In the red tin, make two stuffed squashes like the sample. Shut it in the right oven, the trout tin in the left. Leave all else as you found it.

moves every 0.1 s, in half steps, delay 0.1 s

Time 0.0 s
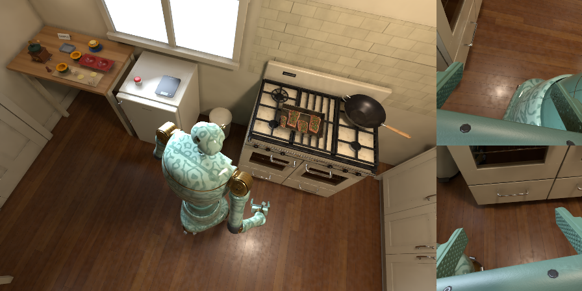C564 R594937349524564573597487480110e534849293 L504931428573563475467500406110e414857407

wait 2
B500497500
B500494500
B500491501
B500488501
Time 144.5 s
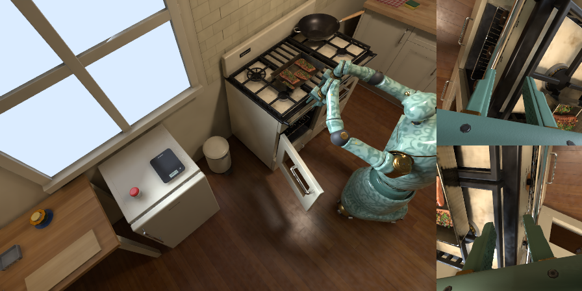C559 R635798525471593523573537443035e711785524 L612798496470593523427463557035e630774416

hold
L499500498
hold
B501500499
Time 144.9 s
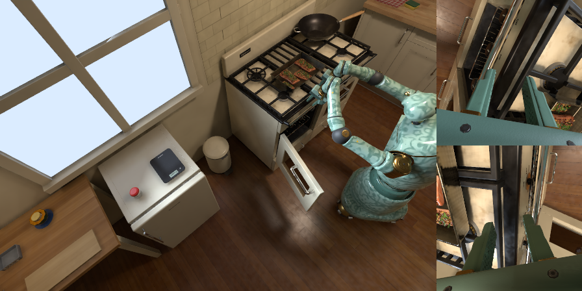C559 R635798525471593523573537443035e711785524 L612798496470593523427462557035e631774416

B503501497
B505501494
B506502492
B508502490
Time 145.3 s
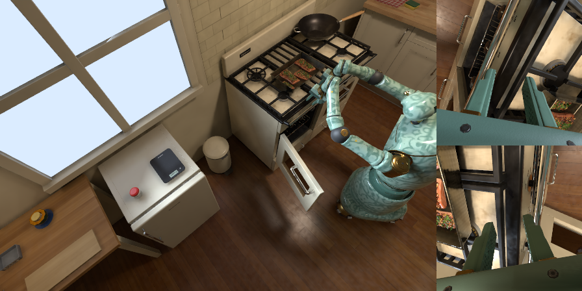C559 R635798528471593524572537442035e711785525 L611798499471593523428462559035e629775419

B510502488
B511503486
B512503485
B514504484
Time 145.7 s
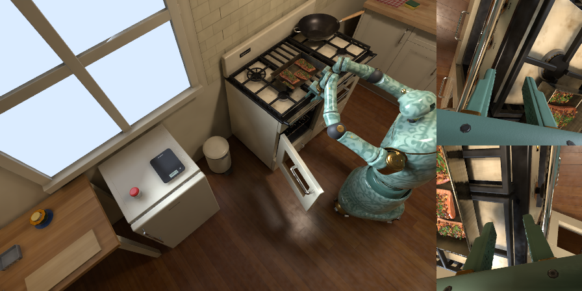C559 R636798535472593525570537439035e712785529 L611798507472593525431462561035e625775426

B515504482
B515504481
B516504481
B516504480
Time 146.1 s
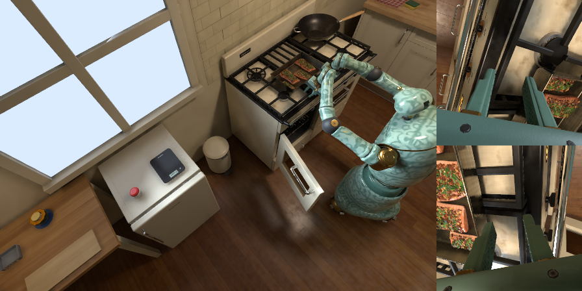C559 R637798544473593526566537435035e713785534 L611798518473593526434462565035e620775436

B516504480
B516504480
B516504481
B515503482
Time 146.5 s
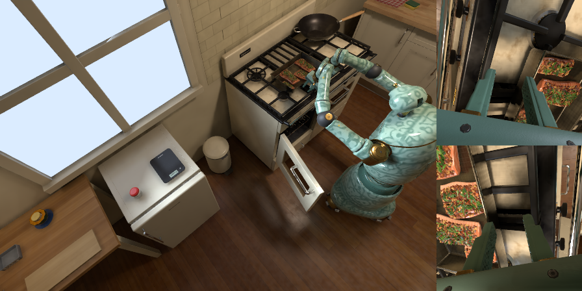C559 R639798554475593528562537431035e714785540 L611798529475593528438462569035e616775448

B514503483
B513503484
B511503485
B510503487
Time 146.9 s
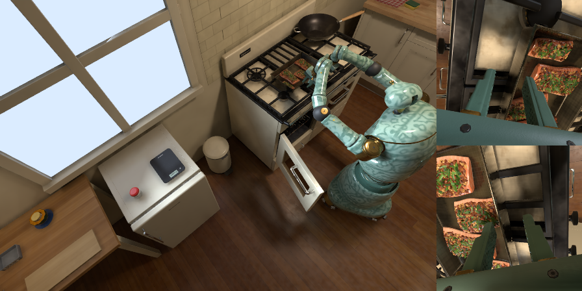C559 R641798563477593529558537428035e716785544 L612798539476593529442462572035e613775457

B509502490
B507502492
B505502493
B503501495
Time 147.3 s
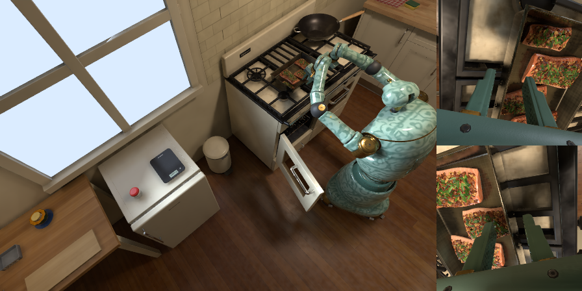C559 R643798567477593530557537426035e717785547 L613798544477593530444463574035e612775462

hold
hold
hold
hold
hold
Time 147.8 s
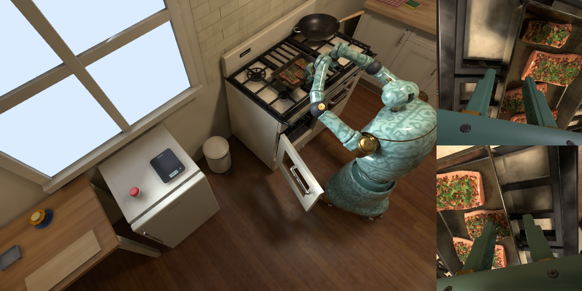C559 R643798567478593530556537426035e717785547 L613798545477593530444462574035e612775463

R497530511500500500492 L498530508500500500491
R492558523500500500489 L495560519500500500489
R491558524 L493558520
R493540516500500500497 L493538511500500500497
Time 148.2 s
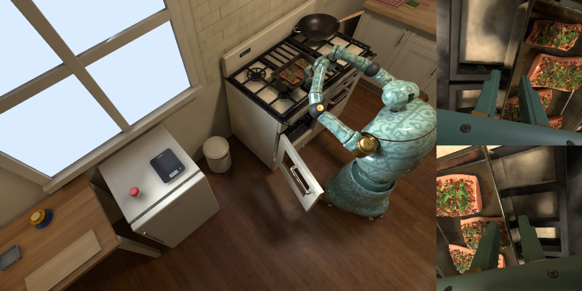C559 R641807571478593529556537426024e716792548 L612807548477593529444463574024e611780465

R495528507 L494526506
R494526506 L494526506
R496518505 L497518506
hold
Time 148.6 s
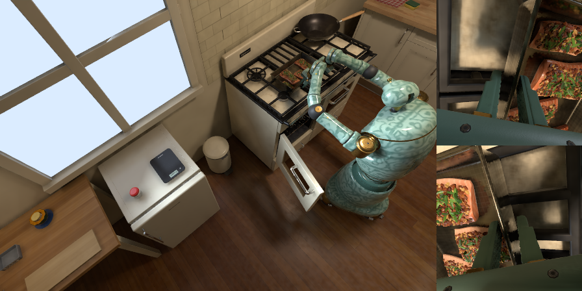C559 R640813573478593529556537426021e716795547 L611813550477593529444463574021e611784465

hold
R502496499501500502486 L501498497500500500486
hold
hold
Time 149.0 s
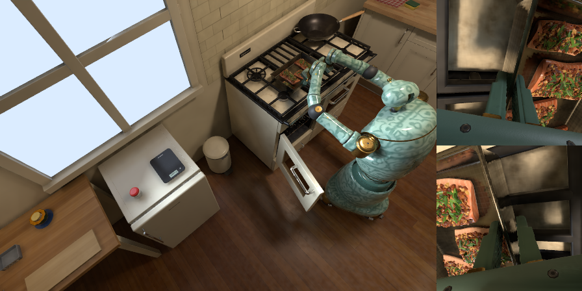C559 R640813573477593530556537426008e716795548 L611812550478593529443463574008e611784466

hold
L502502499501502502497
R502500499503502501497
hold
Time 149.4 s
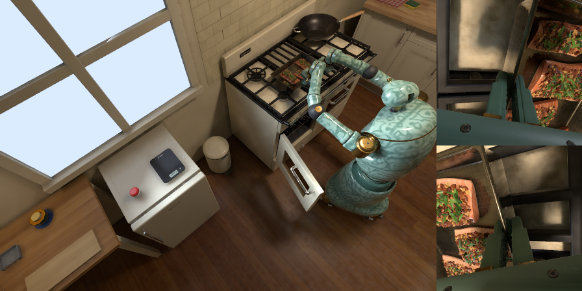C559 R640813573478593529556537426007e716795547 L611813549478593529444464574007e611784466

R500500500501500502500
hold
hold
R498478501505502504500 L500478500505500504500
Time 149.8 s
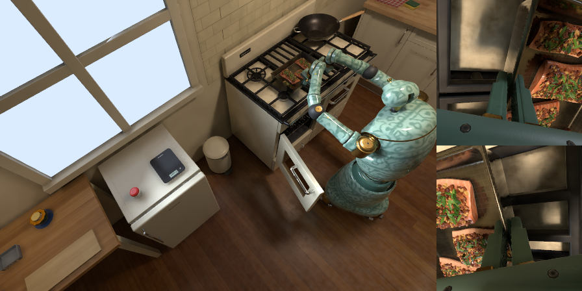C559 R640813573478593529557536426007e716795547 L611813549478593529444464574007e611784466

R501456497506502506500 L502458496507500505500
R515446475508500507500 L515448475
R531454450 L533456449507500505500
R541470432 L542474434
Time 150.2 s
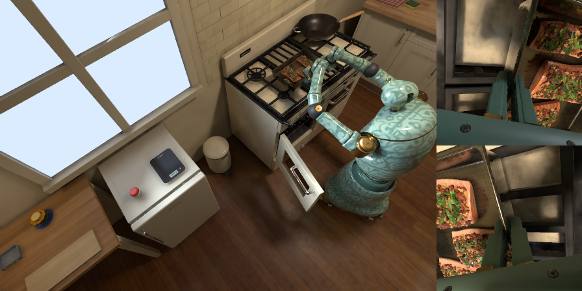C559 R643805568477592531556539427007e719791549 L614805544476592531444461573007e609779462

R544484424 L547490426
R546492420 L550496422
R549492418 L550496420
R549490418e537474511 L553494420
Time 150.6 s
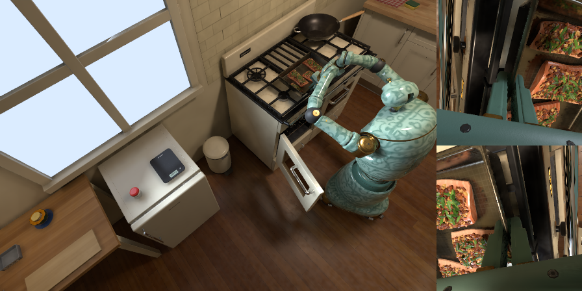C559 R653804552477592531556539427007e728785553 L624804528476592532444460572007e601775451

R548492419 L551494421
R546492420502500503500 L550496422
R547494417 L551496421
R547492417e516462495 L551494421
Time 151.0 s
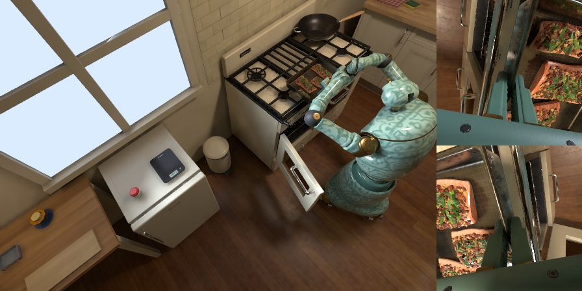C559 R663804535477592531556539427007e734778554 L634804511476592531444461573007e599768442

R545492423 L550494427
R527494452 L531496454
L513498483
hold
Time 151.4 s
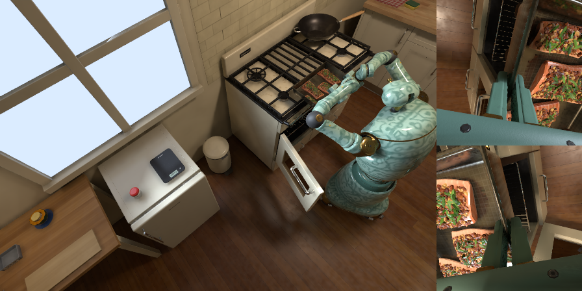C559 R670804525477592531556539427007e736773553 L640804501476592531444461573007e599764438

R499494498 L503496501
hold
B499500501
B493498506
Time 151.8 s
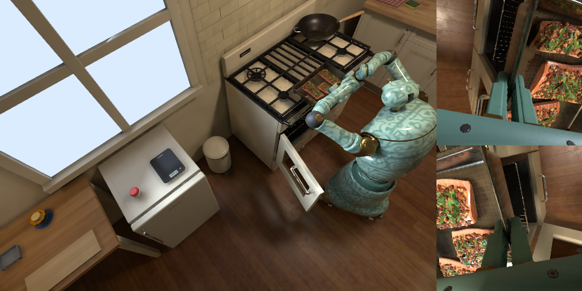C559 R670804525477592531557538427007e736773553 L640805501476592531443461573007e599764437

B481493514
B467489524
B456483535
B448476546
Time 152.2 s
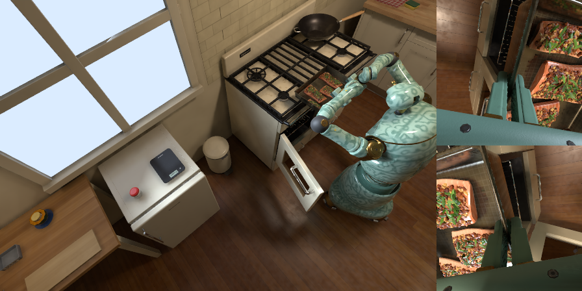C559 R674804513475592529561538430007e739773544 L646805487475592529440462570007e608764422

B445472551
B445477543
B449483537
B457489532
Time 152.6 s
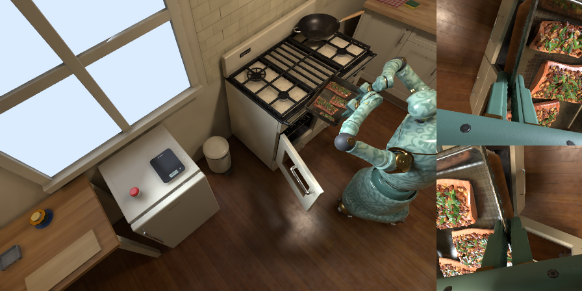C559 R685804492471592525570538439007e744773533 L661804463471592525430461561007e632764393

B469493524
B482497513
hold
hold
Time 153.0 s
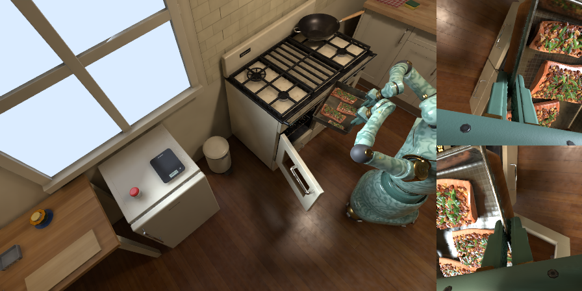C559 R689804484470592524573538443007e746773527 L666804453470592524428461557007e641764382

hold
hold
hold
hold
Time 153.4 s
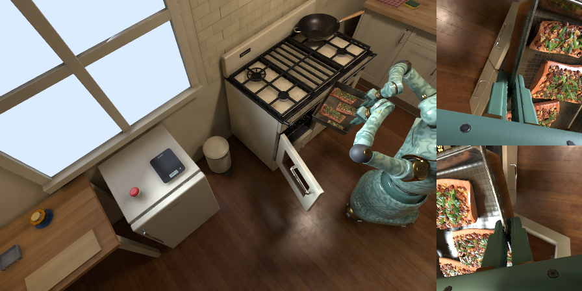C559 R689804484470592524573538443007e746773527 L666804454470592524428461557007e640764382

hold
R501520490503508505500 L495522499503508505500
R501546481503516505500 L488548495502516503500
R499560478502518503500 L483562494502518503500
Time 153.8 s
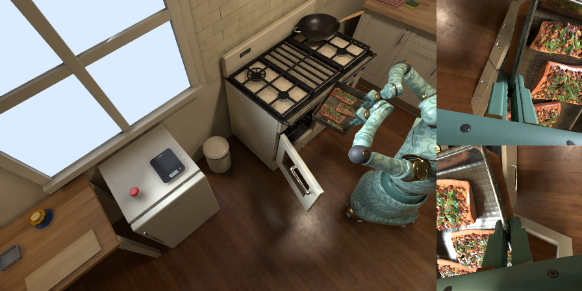C559 R689810482471592526569539439006e745774526 L664810453471592526431461561006e638770381

R500562479502518503500e474526492 L484562496502516503500
R501568481503516505500 L486568496502516503500
R499576482504514502500 L487578494502514503500
R496582486504510502500 L489584493502510503500
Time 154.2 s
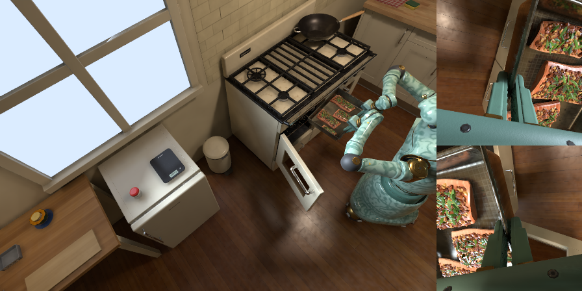C559 R688826478475592529561538431007e739782525 L660826453475592529439462569007e633785378

R496584489505506504500e478564494 L492584493502506503500
R498584492504504502500 L495584496e496578489
R497584495504504502500 L497586495e498578489
R497584495 L496586493502502503500e501570486
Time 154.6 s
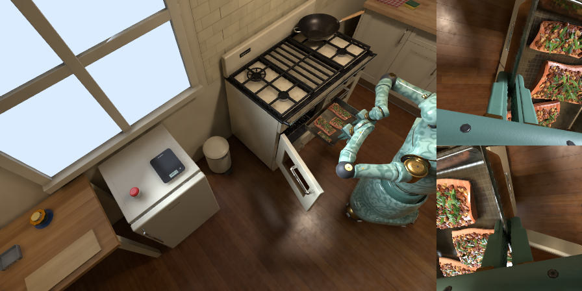C559 R687846476475592529559539429007e735798524 L658846452476592529440462571007e632801375

R494584494506502503500 L496586493
R495582496 L494584494
R497582495505504501500 L496584493502502503500
R497584495 L494584494
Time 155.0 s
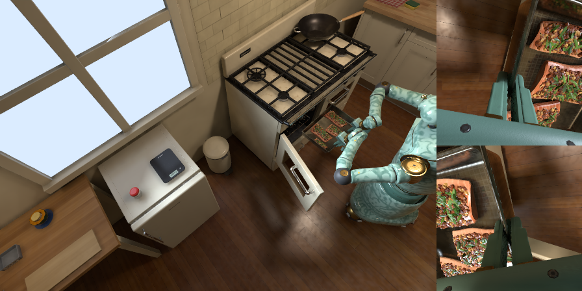C559 R686865475475592530558539429007e735814522 L657865451476593529441462572007e634815372

R495584496e511574482 L494586494
R496584498e516572479 L494584494503502505500
R495582499505504501500e514562480 L494584497
R491582505e514554480 L489584502502502503500
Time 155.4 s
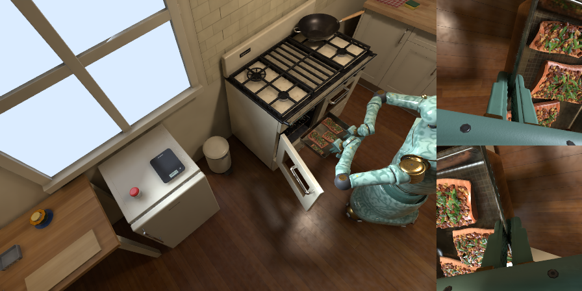C559 R684885474476592530558539428007e738830517 L655885450476593530442462572007e637826369

R486582513e513546483 L484584509502502503500
R483580522e513538486 L480580517
R479576528e510530485 L478576522
R474572536 L473572529
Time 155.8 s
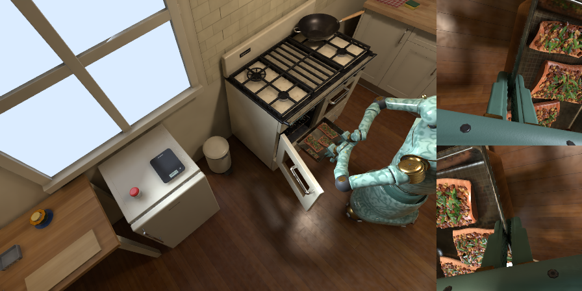C559 R680904477476592530558538428007e741839514 L651904454477593530442463572007e641835371

R472570539 L471570533
R470568543 L468570537
R471562542 L469564534
R484534528 L482536520
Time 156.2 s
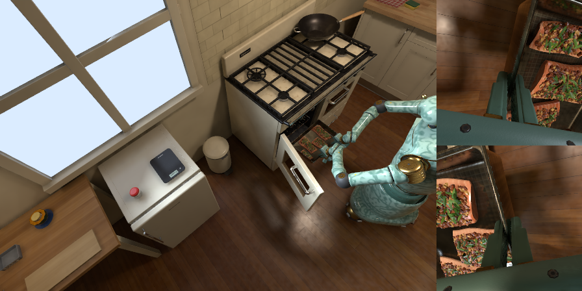C559 R674920485476592530558538428007e742843509 L645920462477593530442463572007e646841380

hold
hold
hold
hold
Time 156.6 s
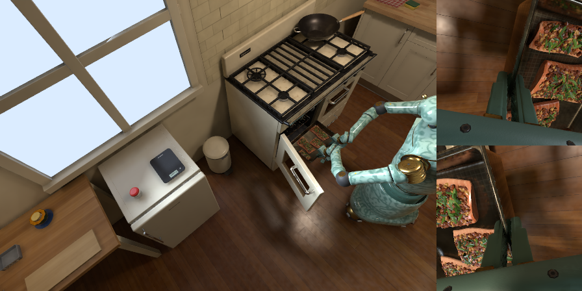C559 R673922486476592530558539428007e742844509 L644922463477593530442462572007e647842381

B501500500
B503499500
B506499500
R500494507 B508499500
B509498500
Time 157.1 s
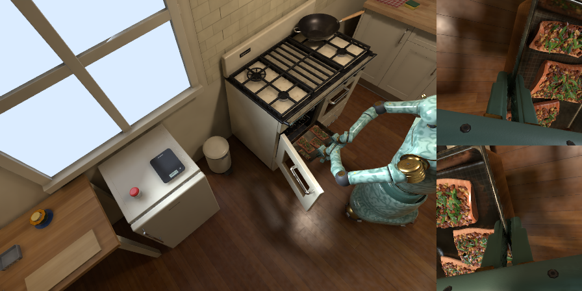C559 R672922488476592530558539428007e740844511 L643922464477593530442462572007e645842382

B511497500
B513497500
B515497500
B517497500
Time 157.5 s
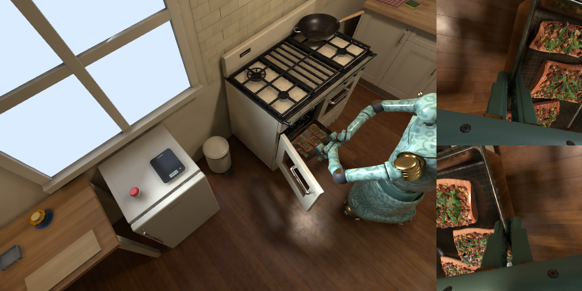C559 R669922492476592530558539428007e737844515 L640922468477593530442462572007e642842387

B518497500
B519496500
B520496500
B521496501
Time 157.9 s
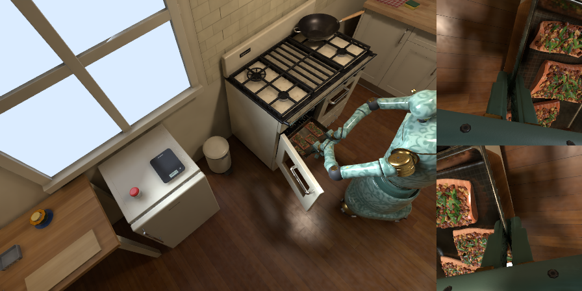C559 R664922498476592530558539428007e731844521 L635922475477593530442462572007e636842393

B521496501
B521495500
B521495500
B521496500
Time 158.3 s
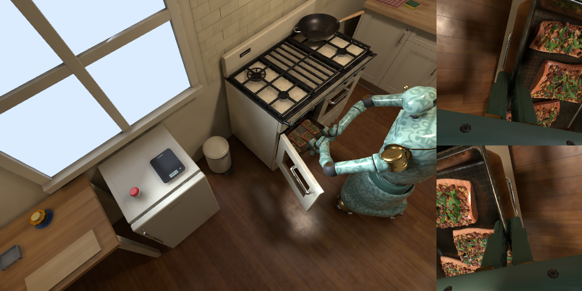C559 R657922505476592530558539428007e725844529 L629922482477593530442462572007e630842401

B520496500
B520496500
B519496500
B517497500
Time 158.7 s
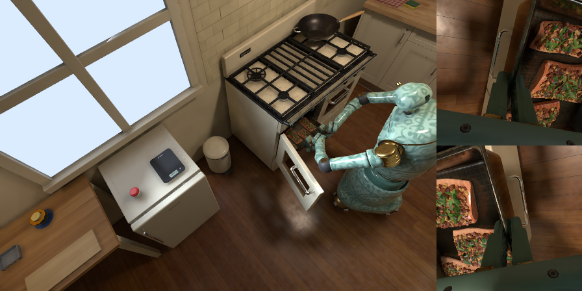C559 R652922512476592530558539428007e719844535 L623922489477593530442462572007e625842407

B516497500
B515497500
B513497500
B511498500
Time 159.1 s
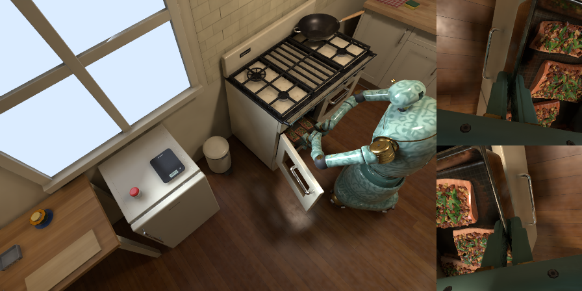C559 R647922517476592530558539428007e715844541 L618922494477593530442462572007e620842412

B509498500
B507498500
B505499500
hold
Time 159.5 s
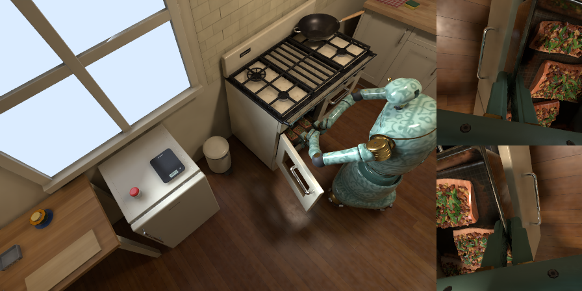C559 R645922520476592530558539428007e713844543 L616922497477593530442462572007e618842415

hold
hold
hold
hold
